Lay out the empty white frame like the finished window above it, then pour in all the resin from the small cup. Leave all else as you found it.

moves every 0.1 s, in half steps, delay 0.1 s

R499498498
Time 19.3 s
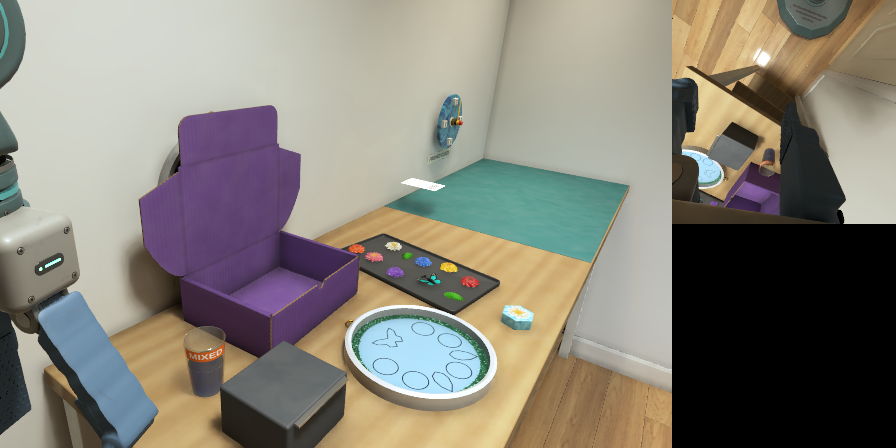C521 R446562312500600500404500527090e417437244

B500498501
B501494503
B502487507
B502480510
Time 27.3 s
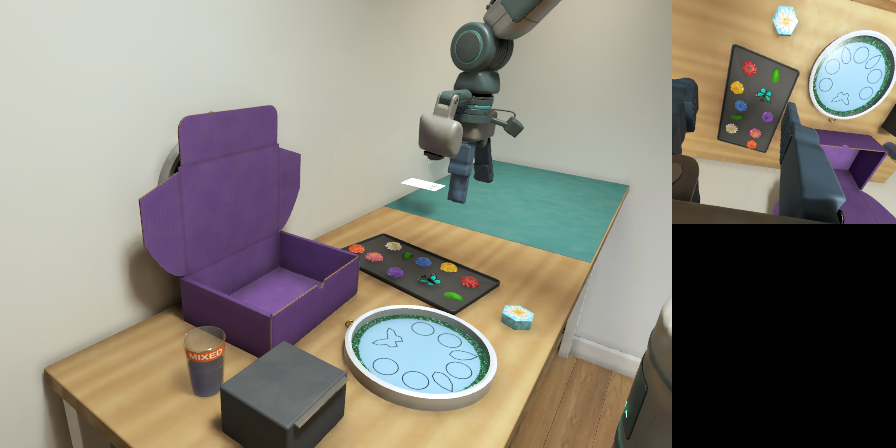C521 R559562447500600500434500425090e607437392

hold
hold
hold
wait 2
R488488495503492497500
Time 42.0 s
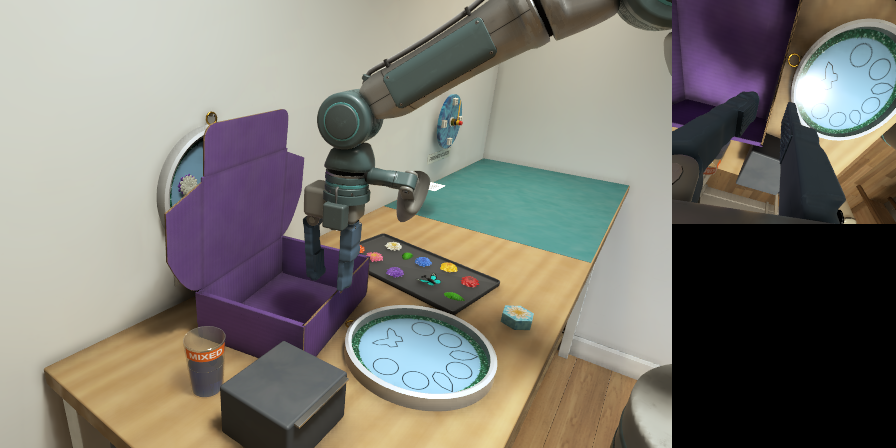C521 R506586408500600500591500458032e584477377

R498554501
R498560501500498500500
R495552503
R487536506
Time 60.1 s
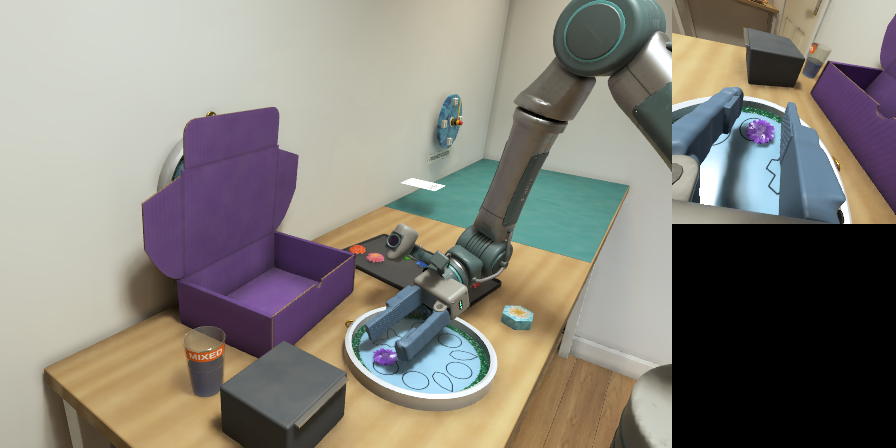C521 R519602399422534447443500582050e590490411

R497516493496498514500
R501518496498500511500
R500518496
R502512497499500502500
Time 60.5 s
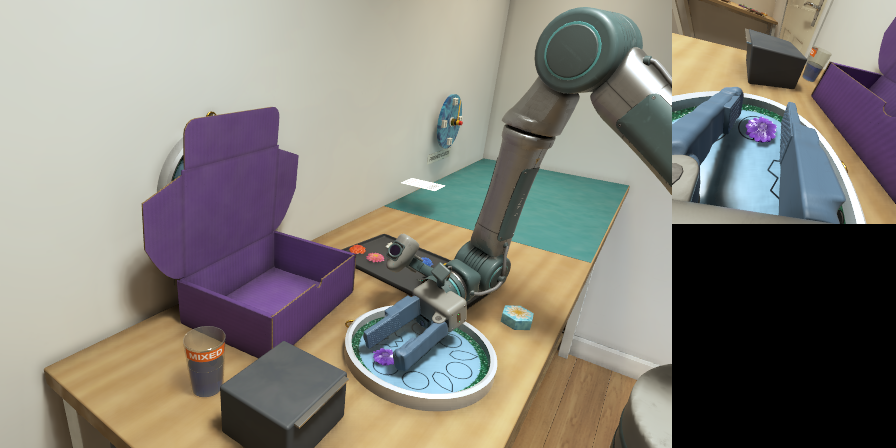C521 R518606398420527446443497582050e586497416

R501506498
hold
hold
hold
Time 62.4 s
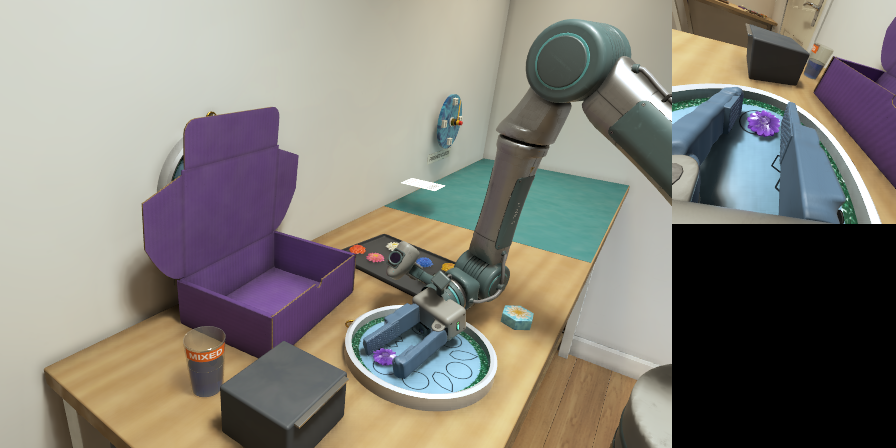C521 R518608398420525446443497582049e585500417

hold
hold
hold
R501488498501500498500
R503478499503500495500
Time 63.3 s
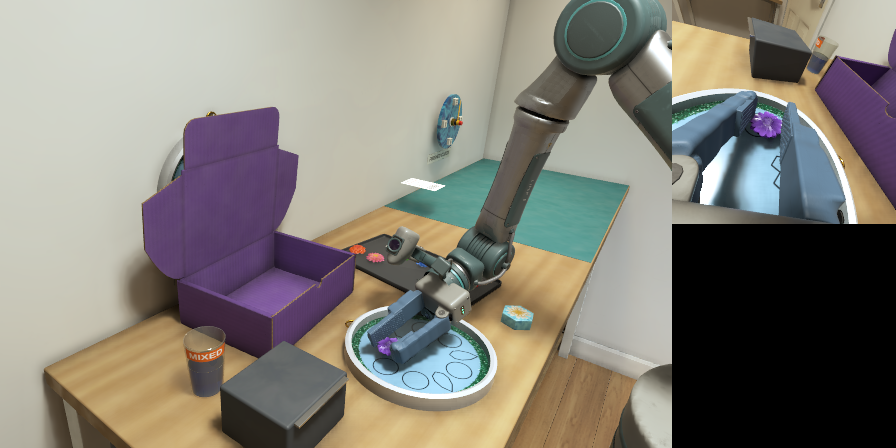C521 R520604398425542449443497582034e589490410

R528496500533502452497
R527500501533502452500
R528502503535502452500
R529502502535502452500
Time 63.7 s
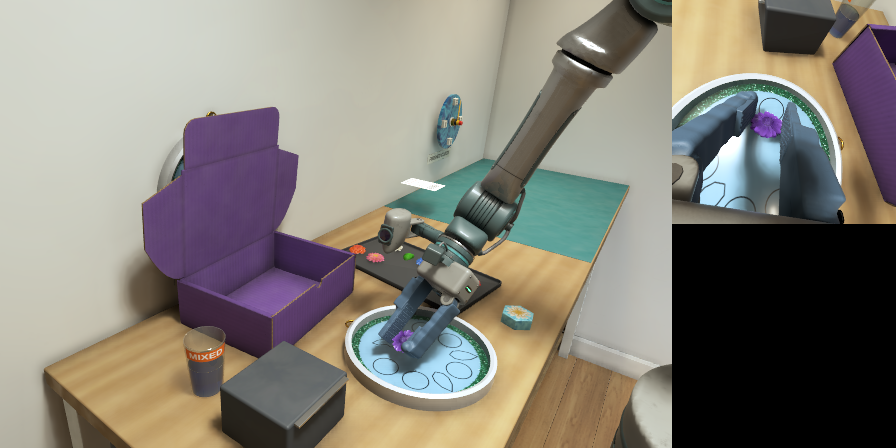C521 R526604398445575464443497582034e597475392

R528502504533502456500
R525502503530502460500
R525502503529502461500
R526502502531502461500
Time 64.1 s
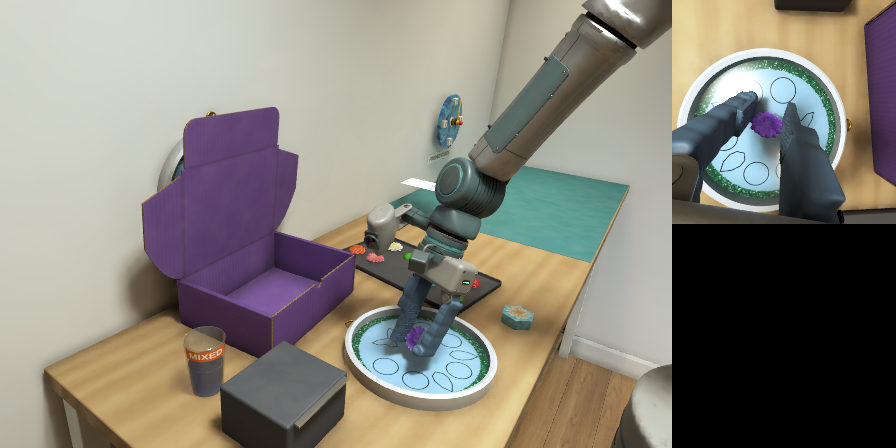C521 R531605399471595485442495582033e600469380

R527500503530502460500
R530500505532502457500
R533500507534502453500
R533500507537502452500
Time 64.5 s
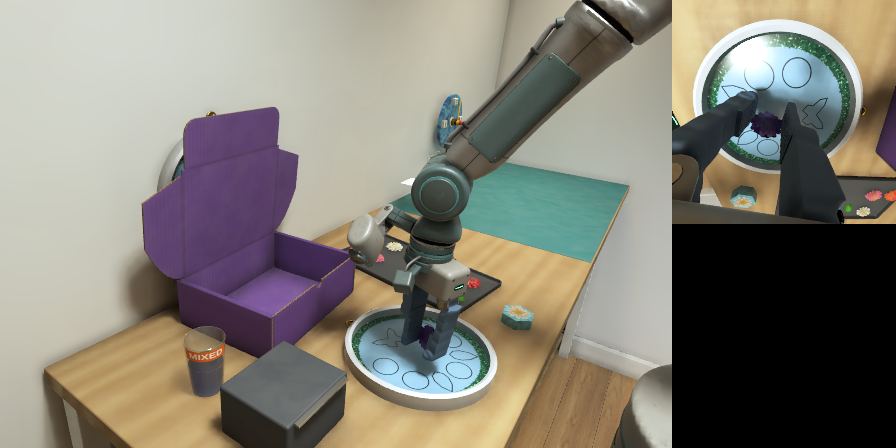C521 R536606400501600508442494581033e596470373

R532500508538500453500
R529500508537500453500
R525500507535500454500
R521502506534500455500
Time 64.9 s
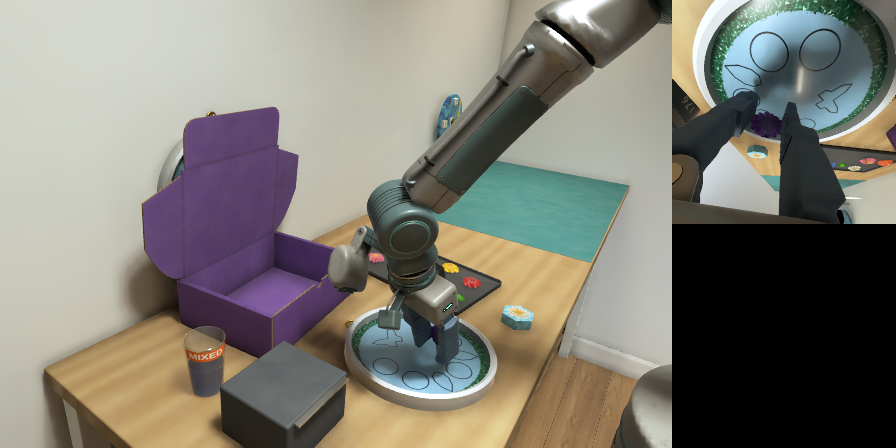C521 R542606401533588533440492579033e583475368

R519502505528500461500
R516500502520500475500
R512498502511500486500
R507498501506500492500
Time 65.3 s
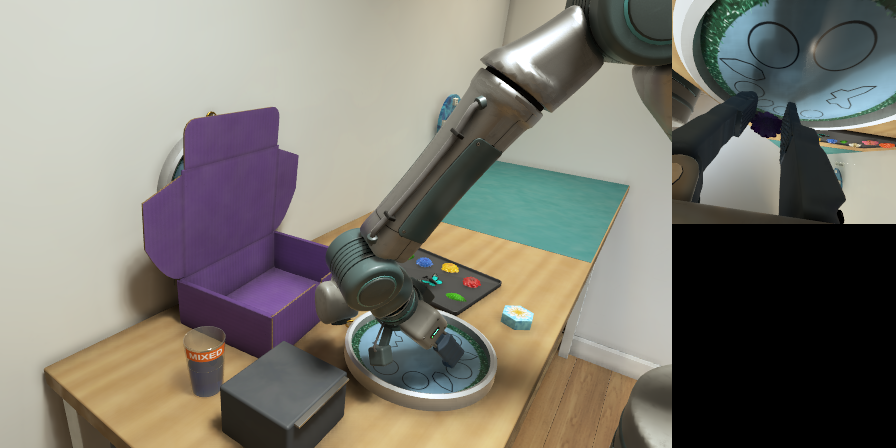C521 R545606402552571548438493578033e570485364

R504498501505500494500
hold
hold
hold
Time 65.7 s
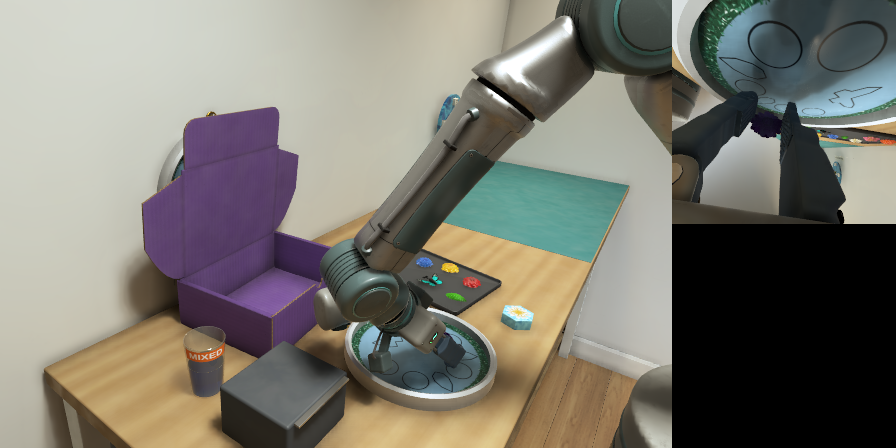C521 R545606402554567550438493578033e568487364

hold
hold
R504498501
hold
R503498502
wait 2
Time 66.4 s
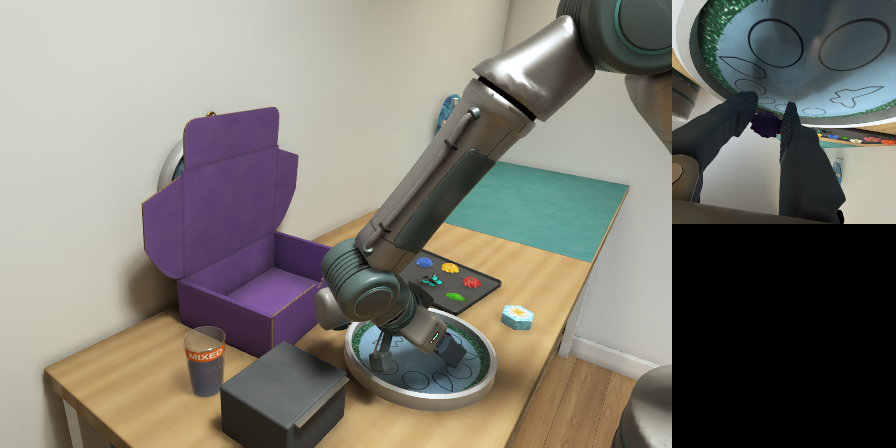C521 R546606402554568550438493578033e568487364

R503502500
R503508500497500500500
R503512500
R503510500
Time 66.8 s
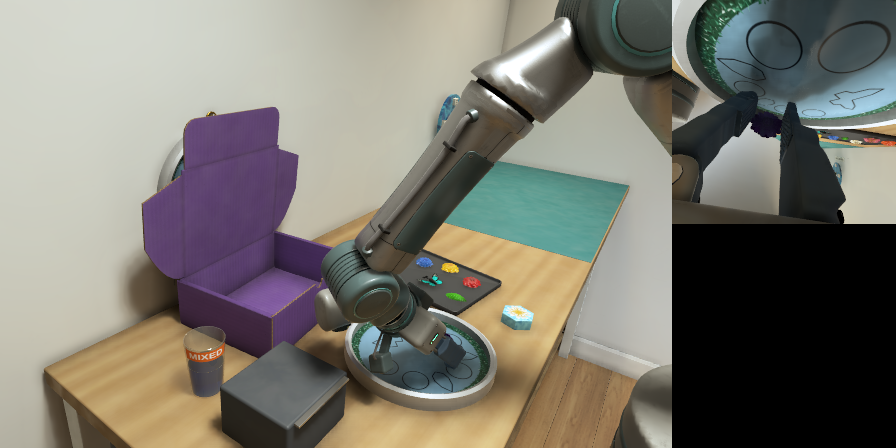C521 R545607402554568549438493578033e567488364

hold
hold
hold
R502498501500500500514
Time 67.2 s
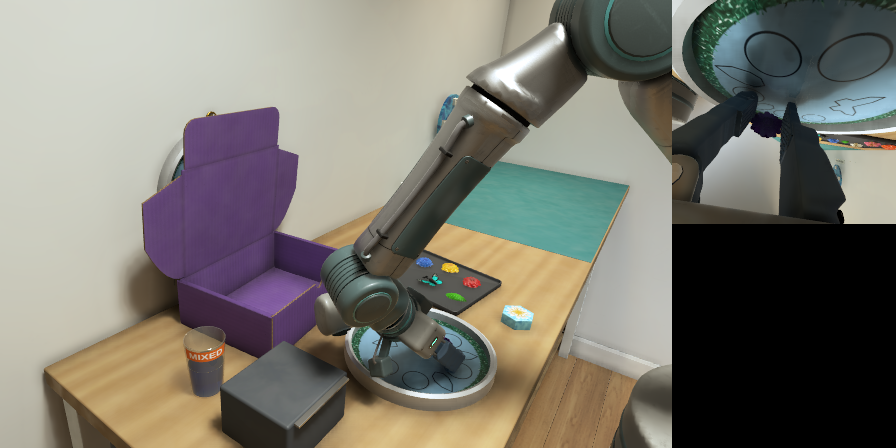C521 R546609402554568549438494578033e566489364

hold
hold
hold
hold
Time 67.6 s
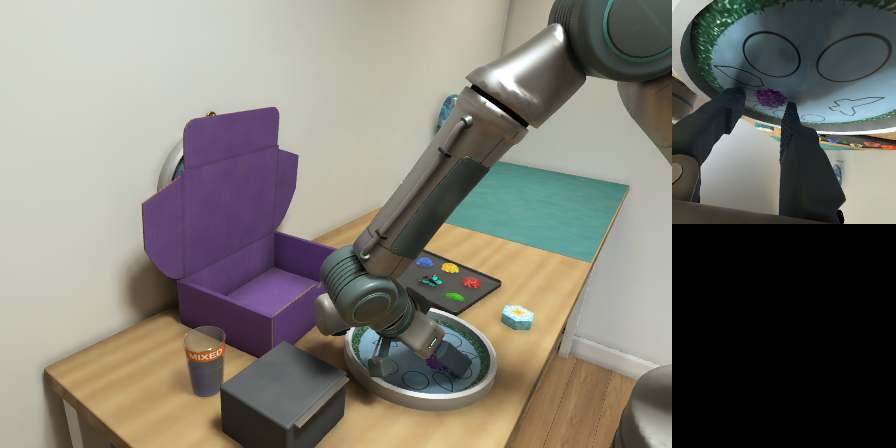C521 R545609402555568549438494578048e566489364

R502498501
R500498503
hold
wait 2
R502484501
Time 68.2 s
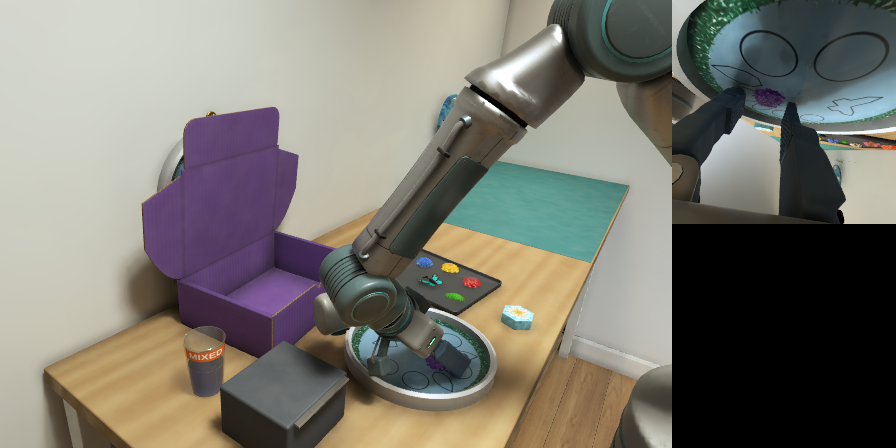C521 R545609403555568549438494578048e566489365

R502470501498500503500
R498464499490500515500
R498470496482500529496
R495482493475500541500
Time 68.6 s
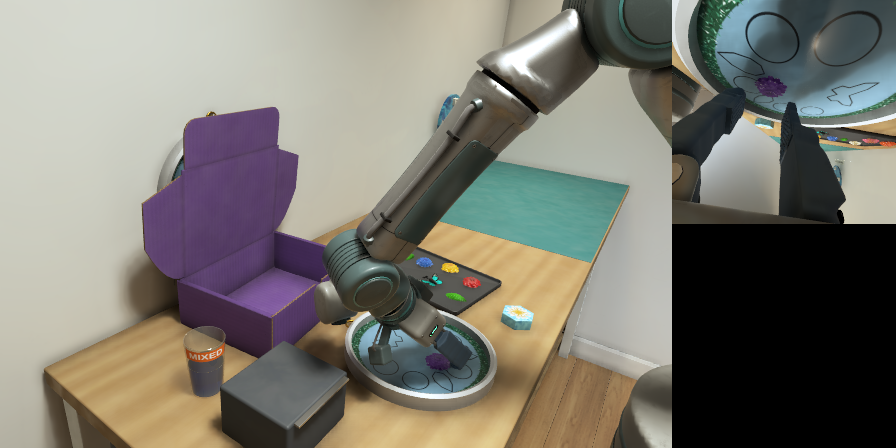C521 R545605403552572547438493578048e571484365

R493496492468502549500
R492504491466502552500
R491504492469500552500
R491500492472500547500
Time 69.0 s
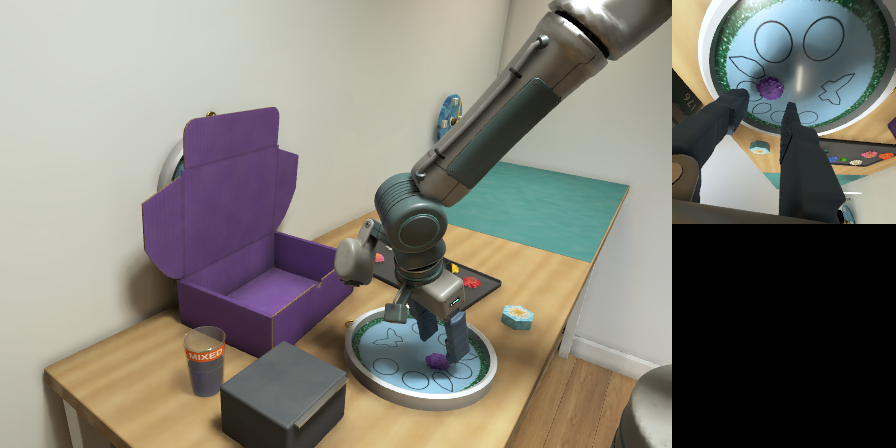C521 R543603401524593529441490580044e589472368

R494498495476500538500
R497498497485500527500
R498500499491500516500
R500498497495500509500
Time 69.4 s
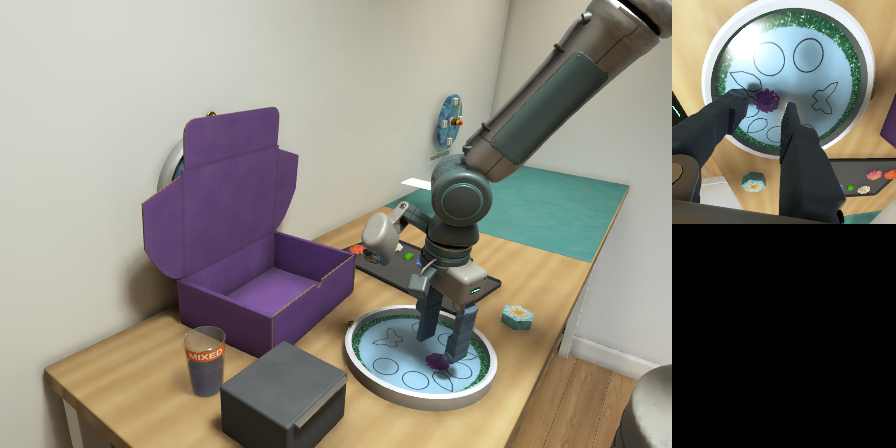C521 R541604400497599513444488582044e600467370

hold
R501498499499500501500
hold
hold
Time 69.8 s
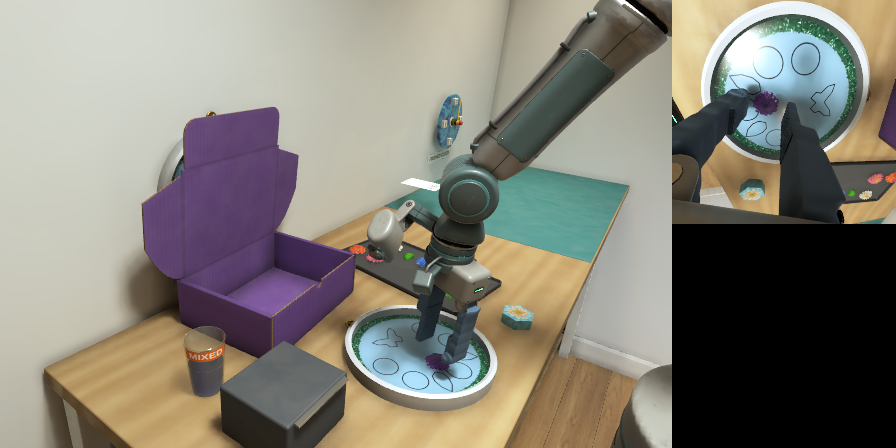C521 R541604400493599510445488582044e602467370

hold
R506510500
R510522501
R510530501
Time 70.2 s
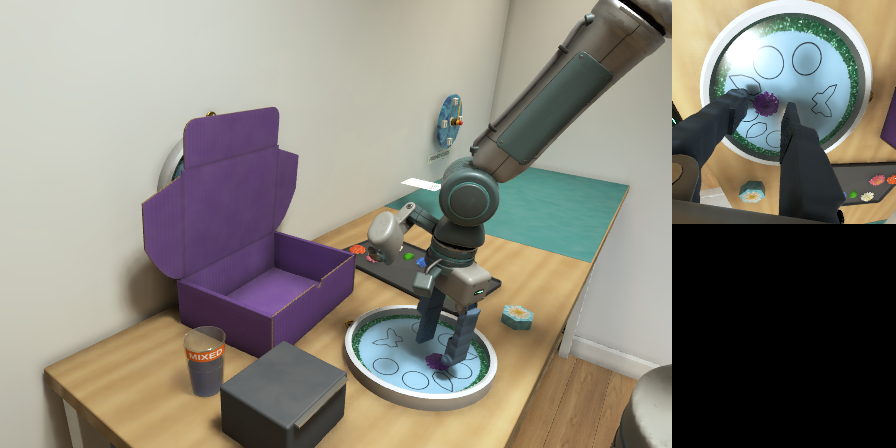C521 R542606400493599510445488582044e601467371

R507528501
R506522500
R503514500
hold
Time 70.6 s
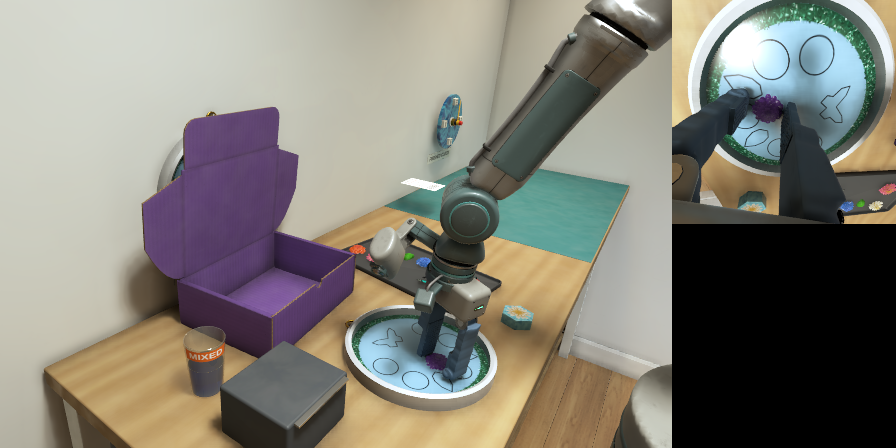C521 R543612400493599510445488582044e597469373

R501500499
hold
hold
R503500500
R503502500
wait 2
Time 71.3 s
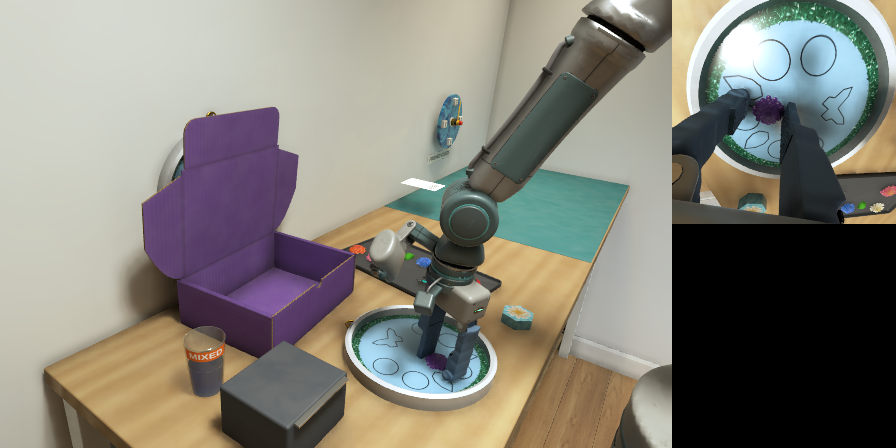C521 R543612400493599510445488582043e596469373

R503500500
R503498500
R503498500501500501488
hold
hold
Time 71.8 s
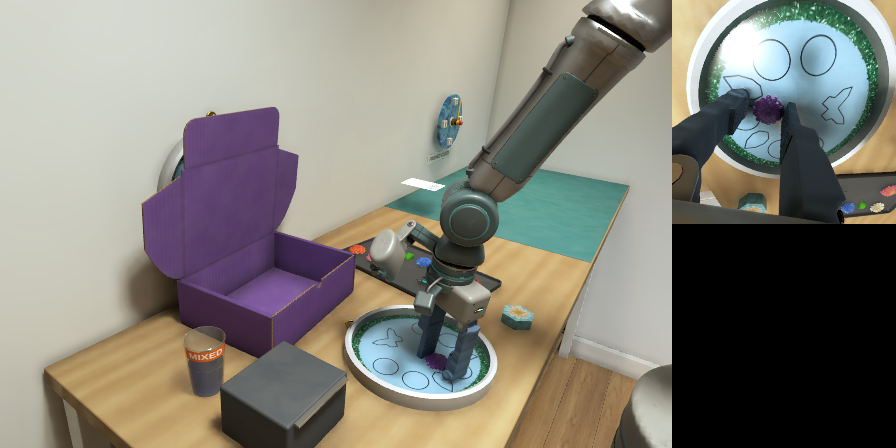C521 R543612400493599510445488582043e596469373

hold
hold
hold
R500482500
R496464499
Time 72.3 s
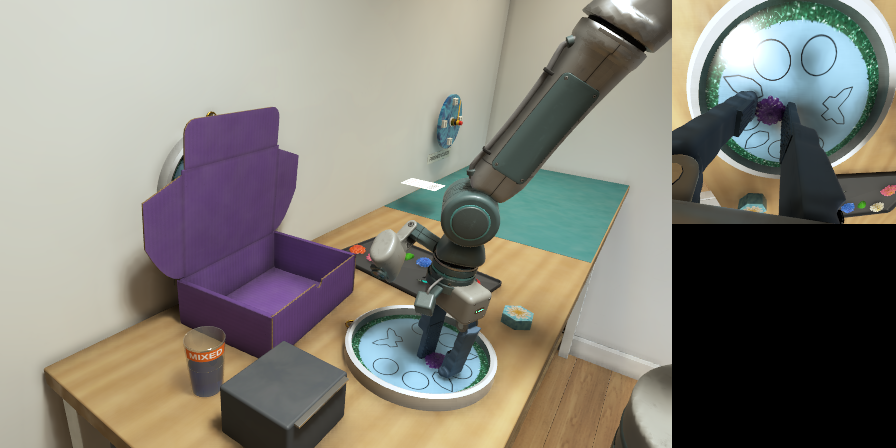C521 R543612400493599510445488582034e596469373

R473450497
R446450494
R426474489
R422500488
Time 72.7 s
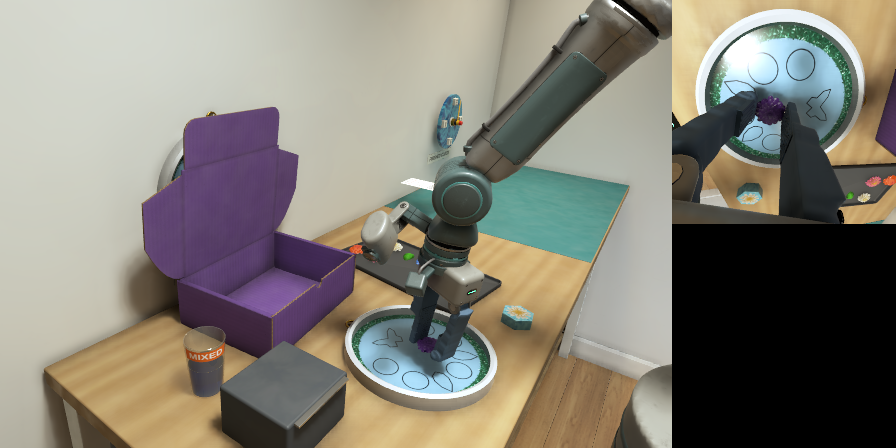C521 R537603399493599510445487582034e599468370

R440512491
R464508495
R486504495
R494500497
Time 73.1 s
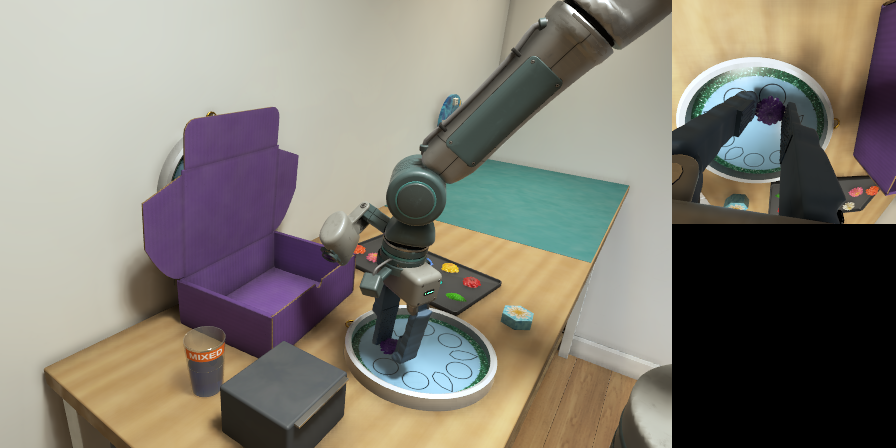C521 R524605397494599510445488582034e591472371

hold
hold
hold
R503508503
R503516503
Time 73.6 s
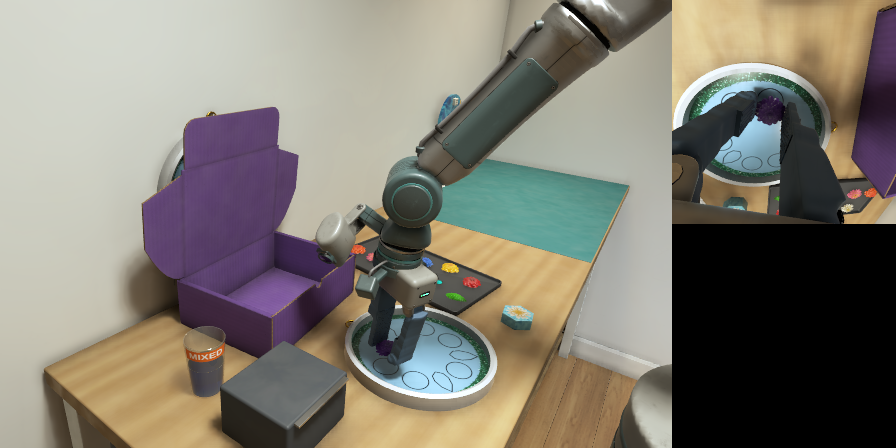C521 R522605397493599510445488582034e590472371

R501522501
R501520501
R503518500
R503514500
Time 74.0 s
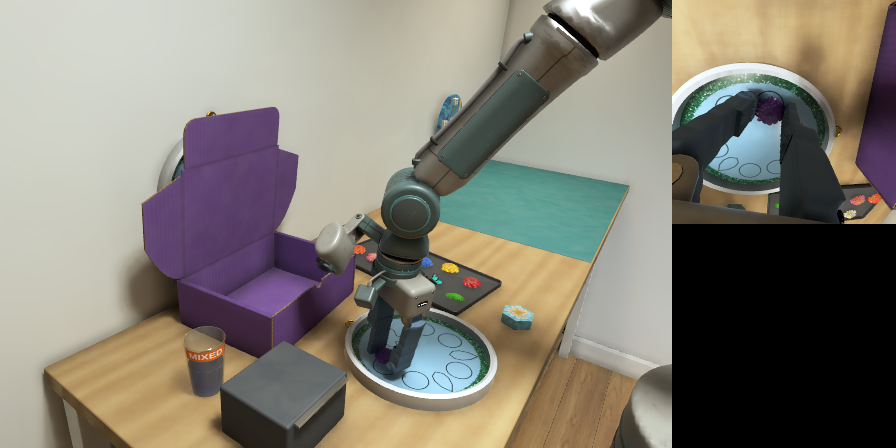C521 R522609398493599510445488582034e587474372

hold
R503500500
hold
hold
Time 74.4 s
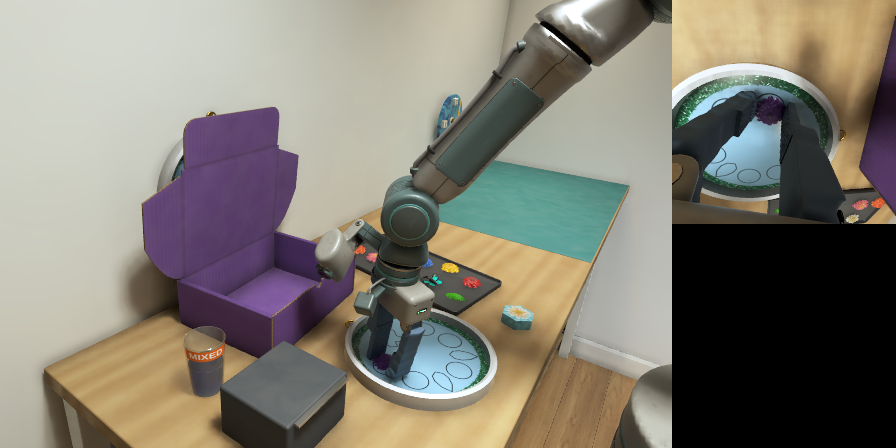C521 R522612398493599510445488582034e586475372

hold
hold
R503498500500500500507
hold
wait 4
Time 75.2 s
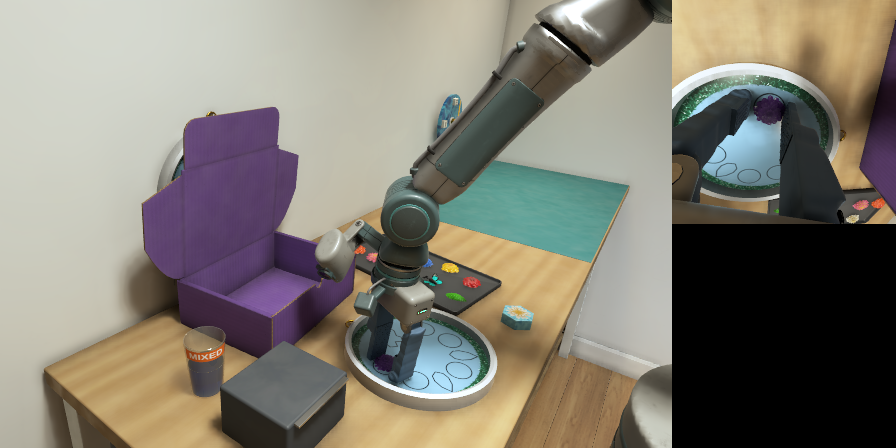C521 R523612398493599510445488582041e585475372

R501482501
R500464506
R501446528501506501500
R505440556500512500503
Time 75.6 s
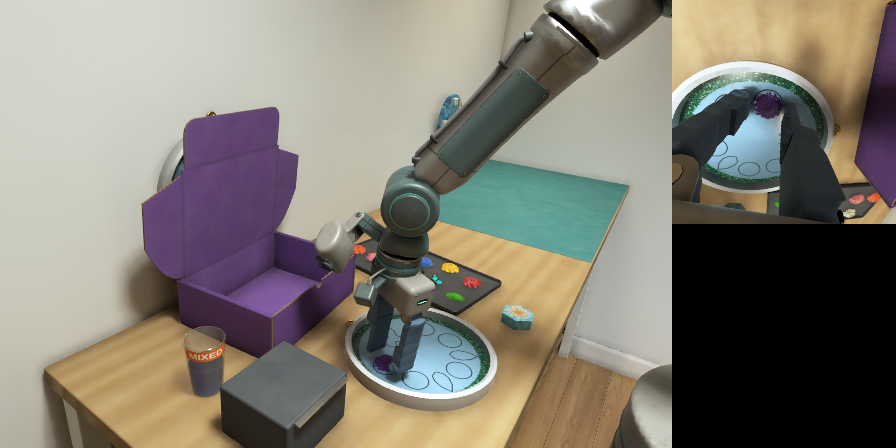C521 R522607398493599510445488583041e588474372

R509454589499520501500
R512474613500526500500
R511488623500528500500
R511490624501528498500
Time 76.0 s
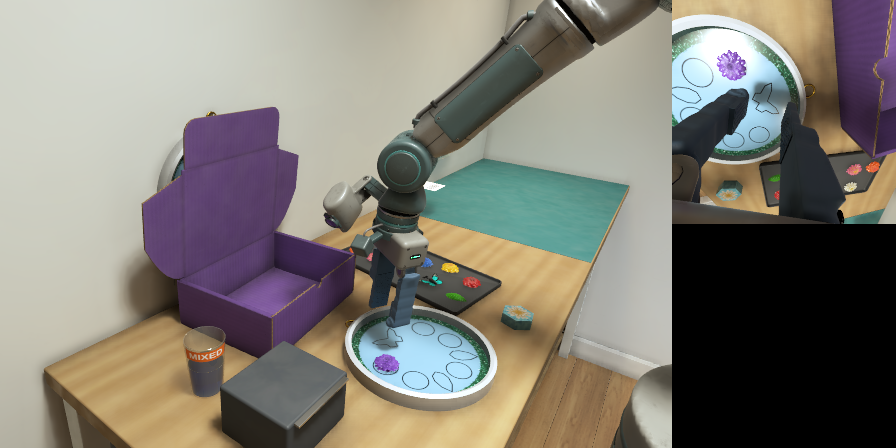C521 R524599418494599511459488590044e592473378

R511492624503528499500
R511496624503530499500
R512502625502530501500
R512506626502528501500
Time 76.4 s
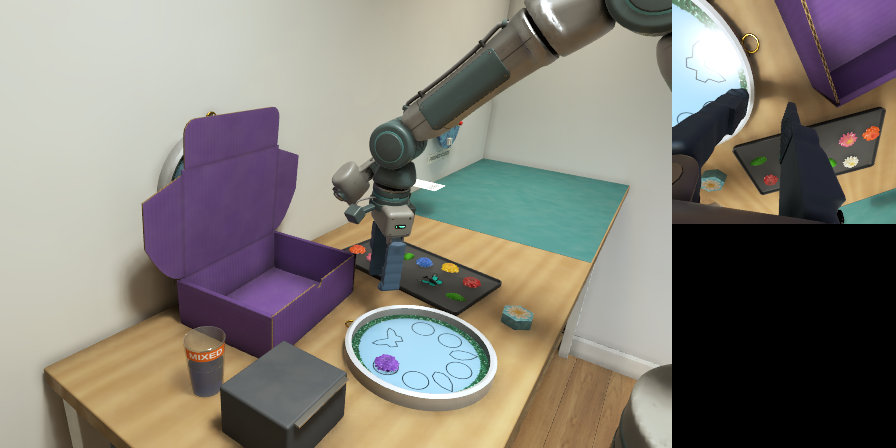C521 R525598445497599511479488597044e590478390

R511510624502528501500
R509512621502528499500
R509516621504528499500
R510518617504528501500
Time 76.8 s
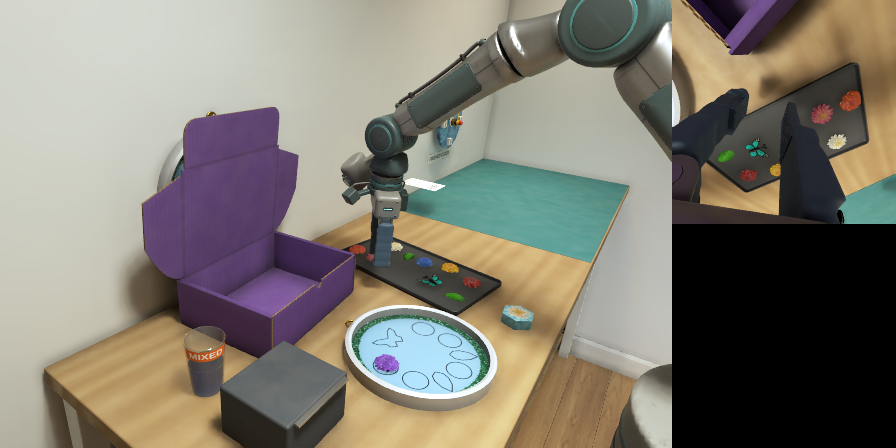C521 R527601471500599511499489599044e587487404

R509518604502524500500
R508516585502520500500
R504512558502514500500
R502506534504508500500
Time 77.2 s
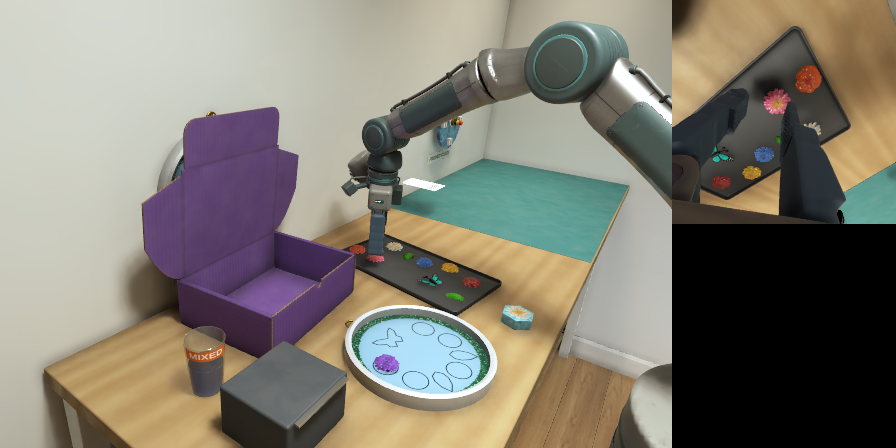C521 R529605492502599511516489598044e585500418

R501500516
R500498506502502500500
hold
hold
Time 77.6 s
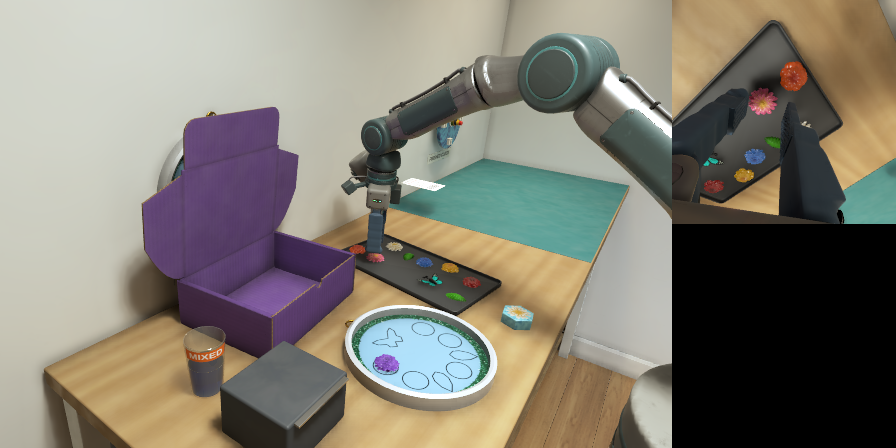C521 R529605496502599512519488597044e584504421

hold
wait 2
R498496496
hold
R500498496
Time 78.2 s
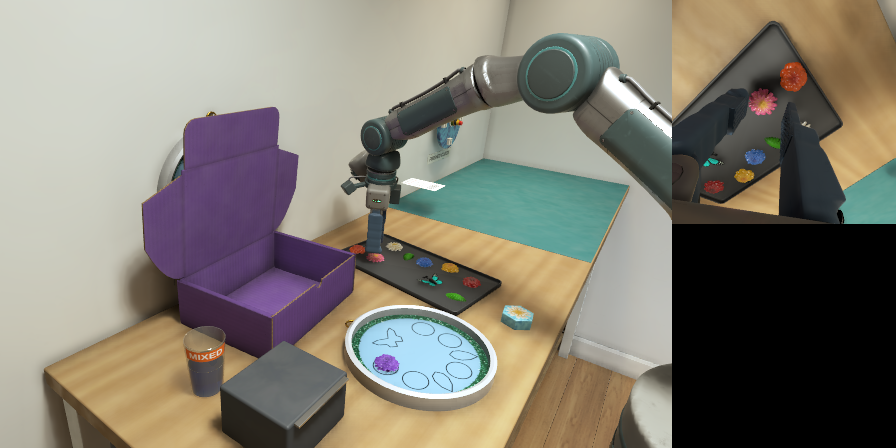C521 R529605495502599512519487597044e584504420

hold
hold
R502506494
R504518490
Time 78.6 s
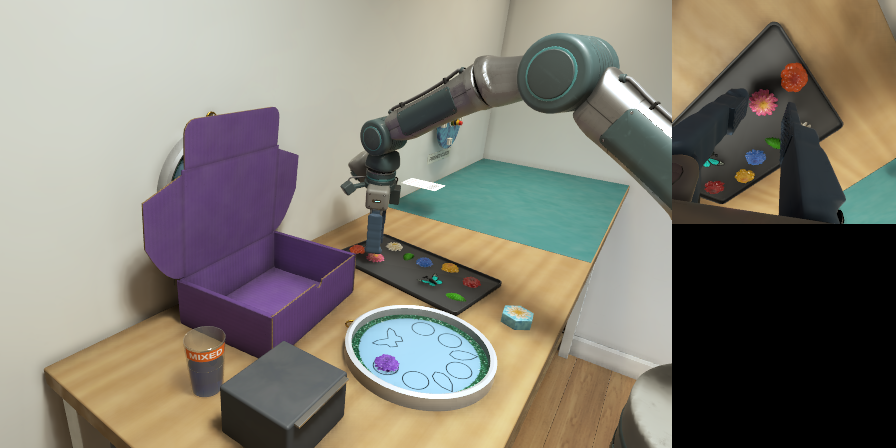C521 R529606495502599512519487597044e584504420

R504528490
R504528492500500502500
R504522494
R502514498
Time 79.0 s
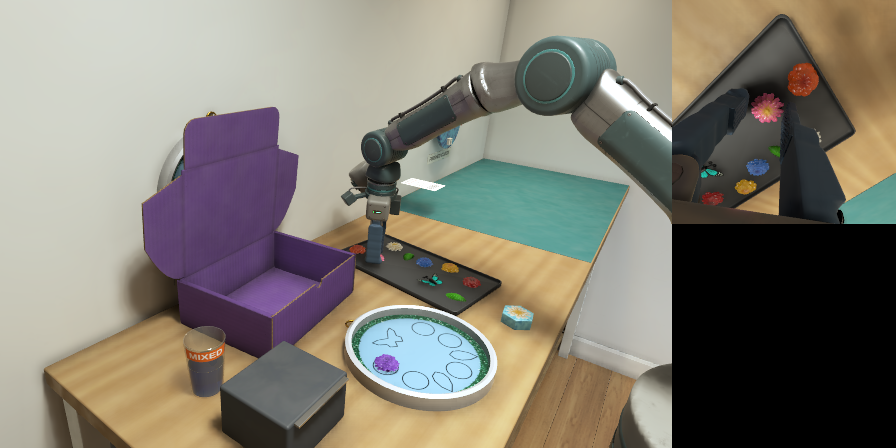C521 R529612494502599512519488597044e583504421

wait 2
R500498498
hold
R500496498502500500487
hold
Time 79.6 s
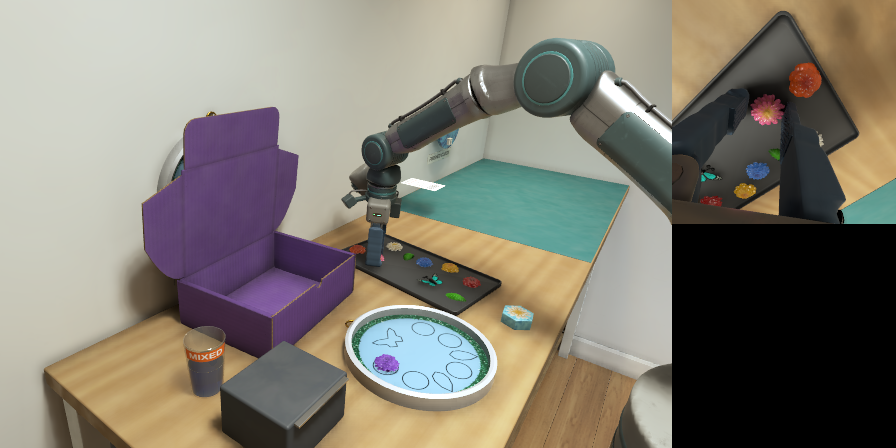C521 R529613494502599512519488597044e583505421

hold
R502498498
hold
hold
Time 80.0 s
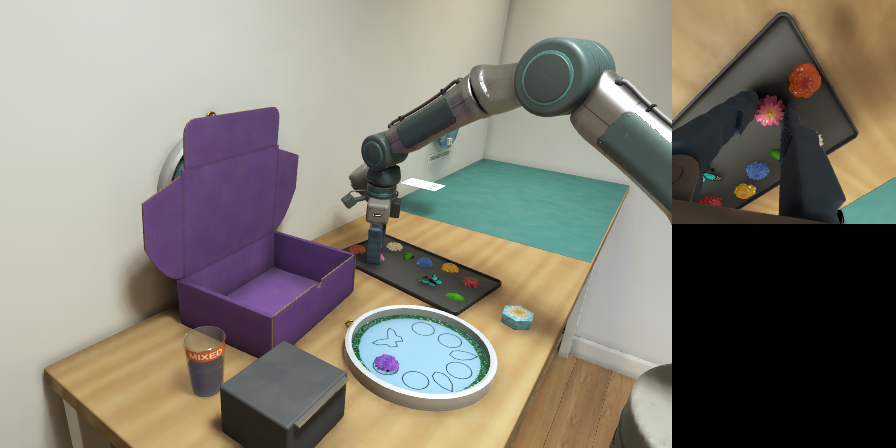C521 R529613494502599513519487597033e583505421

hold
R502482498
R502464494
R507442478
R514434453500498500500
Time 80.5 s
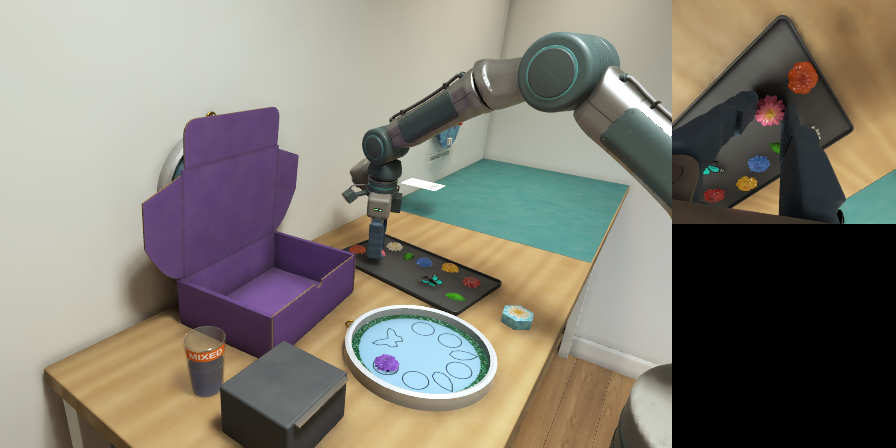C521 R530608493502599513519487597033e584503420

R525446421500494500500
R533468395500492500500
R537482384498494498500
R535488382498494498500
